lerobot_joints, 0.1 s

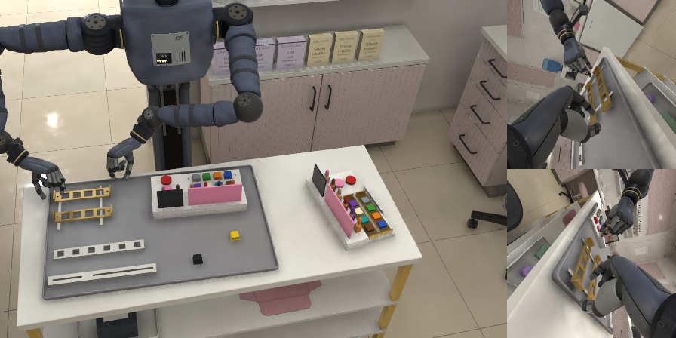R joints 75 94 -115 98 165 -41 -153, 395 -429 47, 54 12 -84, 4 99 16, 26, tips 15 18 124, 15 75 125, 6 44 74, -10 40 65, -22 39 59. L joints 73 -1 -109 105 13 -54 41, 383 -215 70, 50 -11 -86, -6 98 -16, 9, tips 15 -30 125, 16 -64 125, 6 -44 74, -10 -40 66, -22 -39 60. Torso joints 758. Base. Camera 1764 -155 1468, -68 19 -71, 22 97 5
{"right_j1.pos": 75.4, "right_j2.pos": 94.3, "right_j3.pos": -115.5, "right_j4.pos": 97.7, "right_j5.pos": 165.0, "right_j6.pos": -40.8, "right_j7.pos": -152.7, "right_grip.pos": 28, "right_thumb_x.pos": 14.6, "right_thumb_y.pos": 17.9, "right_thumb_z.pos": 124.4, "right_index_x.pos": 14.8, "right_index_y.pos": 75.2, "right_index_z.pos": 125.3, "right_middle_x.pos": 6.3, "right_middle_y.pos": 43.7, "right_middle_z.pos": 74.0, "right_ring_x.pos": -9.5, "right_ring_y.pos": 40.0, "right_ring_z.pos": 65.5, "right_little_x.pos": -21.5, "right_little_y.pos": 38.8, "right_little_z.pos": 59.0, "left_j1.pos": 72.5, "left_j2.pos": -1.0, "left_j3.pos": -108.9, "left_j4.pos": 104.7, "left_j5.pos": 13.2, "left_j6.pos": -53.6, "left_j7.pos": 41.5, "left_grip.pos": 10, "left_thumb_x.pos": 15.2, "left_thumb_y.pos": -29.6, "left_thumb_z.pos": 124.7, "left_index_x.pos": 15.5, "left_index_y.pos": -64.1, "left_index_z.pos": 125.1, "left_middle_x.pos": 6.3, "left_middle_y.pos": -43.7, "left_middle_z.pos": 74.4, "left_ring_x.pos": -9.8, "left_ring_y.pos": -40.1, "left_ring_z.pos": 65.8, "left_little_x.pos": -21.6, "left_little_y.pos": -39.0, "left_little_z.pos": 59.5, "t1.pos": 757.7, "forward.pos": 0.0, "left.pos": 0.0, "turn_left.pos": 0.0}

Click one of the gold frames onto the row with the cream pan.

{"right_j1.pos": 75.3, "right_j2.pos": 94.3, "right_j3.pos": -115.4, "right_j4.pos": 97.9, "right_j5.pos": 164.8, "right_j6.pos": -40.5, "right_j7.pos": -152.5, "right_grip.pos": 28, "right_thumb_x.pos": 14.7, "right_thumb_y.pos": 17.8, "right_thumb_z.pos": 124.4, "right_index_x.pos": 14.7, "right_index_y.pos": 74.6, "right_index_z.pos": 125.3, "right_middle_x.pos": 6.3, "right_middle_y.pos": 43.8, "right_middle_z.pos": 74.2, "right_ring_x.pos": -9.6, "right_ring_y.pos": 40.0, "right_ring_z.pos": 65.0, "right_little_x.pos": -21.0, "right_little_y.pos": 38.6, "right_little_z.pos": 58.2, "left_j1.pos": 68.1, "left_j2.pos": -4.6, "left_j3.pos": -107.3, "left_j4.pos": 98.2, "left_j5.pos": 13.1, "left_j6.pos": -49.9, "left_j7.pos": 33.9, "left_grip.pos": 10, "left_thumb_x.pos": 15.2, "left_thumb_y.pos": -29.2, "left_thumb_z.pos": 124.3, "left_index_x.pos": 15.4, "left_index_y.pos": -64.6, "left_index_z.pos": 125.2, "left_middle_x.pos": 6.2, "left_middle_y.pos": -43.6, "left_middle_z.pos": 74.6, "left_ring_x.pos": -9.8, "left_ring_y.pos": -40.1, "left_ring_z.pos": 66.2, "left_little_x.pos": -21.2, "left_little_y.pos": -38.4, "left_little_z.pos": 59.6, "t1.pos": 757.4, "forward.pos": 0.0, "left.pos": 0.0, "turn_left.pos": 0.0}
